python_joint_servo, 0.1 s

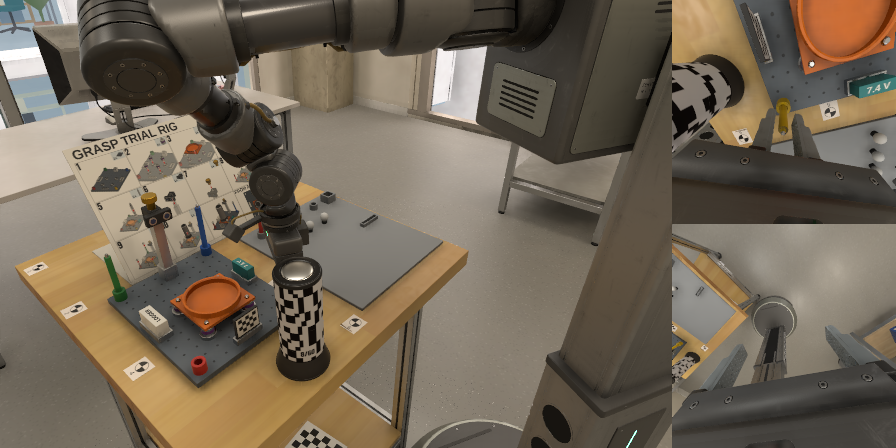R joints 134 35 -89 141 -76 42 -159, 330 -201 489, 0 0 -100, 0 -100 0, 110. L joints 74 86 -127 127 -44 -29 28, 212 477 82, 0 0 -100, 100 -2 0, 24. Torso joints 944. Base. Camera -428 604 601, 80 -28 -53, -34 -94 -1
right.servo_j([2.337, 0.615, -1.561, 2.459, -1.320, 0.736, -2.768])
right.gripper.move(0.110)
left.servo_j([1.298, 1.502, -2.213, 2.216, -0.776, -0.514, 0.485])
left.gripper.move(0.024)
torso.move(0.944)
base.move(0.000, 0.000, 0.000)

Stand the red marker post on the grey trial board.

right.servo_j([2.338, 0.617, -1.560, 2.461, -1.319, 0.737, -2.766])
left.servo_j([1.345, 1.547, -2.166, 2.272, -0.887, -0.498, 0.530])
